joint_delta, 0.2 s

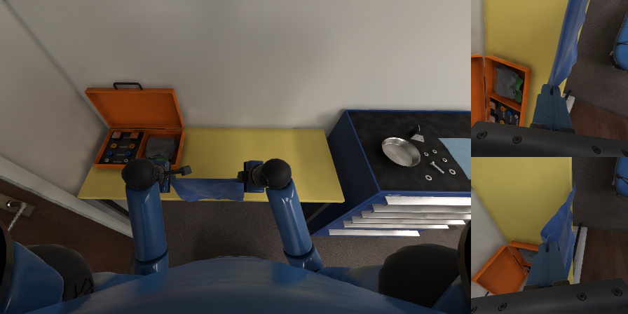R joints -25 -4 136 9 -103 -65, 402 -23 268, 37 34 -86, -92 0 -40, 3. L joints 3 -8 143 1 -112 88, 401 228 269, 40 0 -92, -92 0 -40, 2. Torso joints 774. Base. Head 0 57. Camera 91 0 887, 54 0 -84, 0 -100 0

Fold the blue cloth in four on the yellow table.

R505506491503501497503 L499507490499500501498 B475500500
